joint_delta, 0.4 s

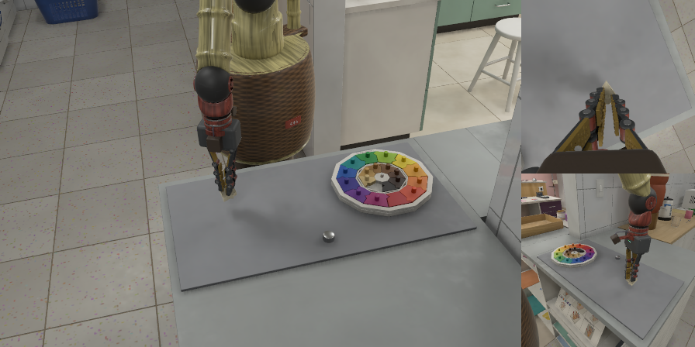R joints 45 19 35 93 0 32 5, 416 -384 90, 1 0 -100, -77 -64 0, 10. Torso joints 316. Base. Camera 1354 -893 922, -67 44 -60, 58 81 -6

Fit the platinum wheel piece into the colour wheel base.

R397476505524504500495497 B500500500
